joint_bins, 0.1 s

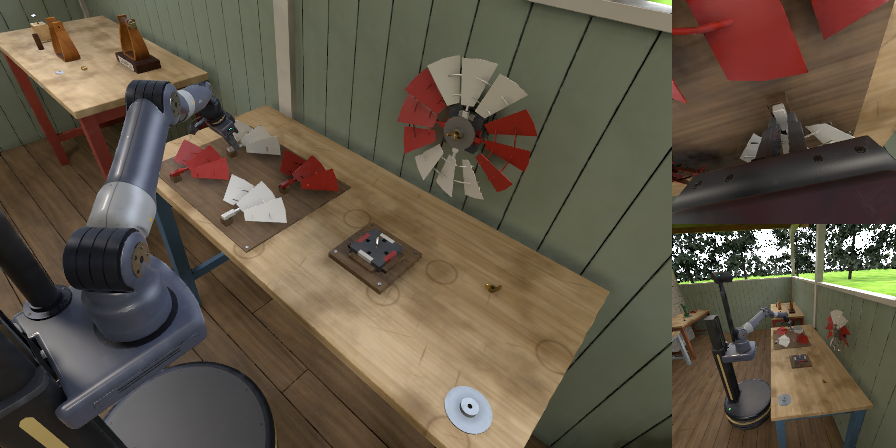R joints -44 73 33 -18 59 51, 615 455 37, 37 0 -93, 0 100 0, 13. Torso joints 525. Base. Camera -10 -612 779, 55 49 -68, 70 -71 4

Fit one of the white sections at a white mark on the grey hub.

128 126 129 128 129 127 0 128 128 128 128
